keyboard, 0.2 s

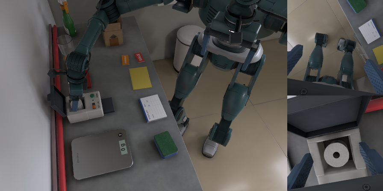R -288 799 592, -26 96 -9, -25 2 97, 83. L 228 479 505, 0 100 0, -86 0 51, 110. Camera 891, 0 79 61, 100 0 0

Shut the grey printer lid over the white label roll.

R> a4 r17 s1 z26
